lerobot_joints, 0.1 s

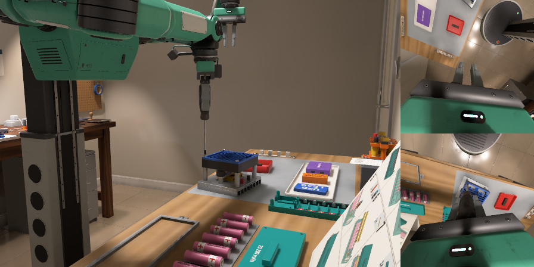R joints 78 18 -88 109 -101 92 65, 467 21 240, 0 1 -100, -44 90 1, 29. L joints 95 73 -71 127 106 -107 -17, 415 341 442, 0 -1 -100, -96 -27 0, 18. Torso joints 795. Base. Camera 877 -852 309, -43 89 -15, 90 44 -1
{"right_j1.pos": 78.4, "right_j2.pos": 17.8, "right_j3.pos": -87.7, "right_j4.pos": 109.1, "right_j5.pos": -101.0, "right_j6.pos": 91.7, "right_j7.pos": 64.7, "right_grip.pos": 26, "left_j1.pos": 94.7, "left_j2.pos": 72.6, "left_j3.pos": -70.5, "left_j4.pos": 127.5, "left_j5.pos": 106.4, "left_j6.pos": -107.5, "left_j7.pos": -16.5, "left_grip.pos": 16, "t1.pos": 795.0, "forward.pos": 0.0, "left.pos": 0.0, "turn_left.pos": 0.0}

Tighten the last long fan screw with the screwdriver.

{"right_j1.pos": 76.9, "right_j2.pos": 17.4, "right_j3.pos": -86.1, "right_j4.pos": 108.5, "right_j5.pos": -101.4, "right_j6.pos": 93.9, "right_j7.pos": 91.7, "right_grip.pos": 0, "left_j1.pos": 94.7, "left_j2.pos": 72.6, "left_j3.pos": -70.5, "left_j4.pos": 127.5, "left_j5.pos": 106.4, "left_j6.pos": -107.5, "left_j7.pos": -16.5, "left_grip.pos": 16, "t1.pos": 795.0, "forward.pos": 0.0, "left.pos": -0.1, "turn_left.pos": 0.0}
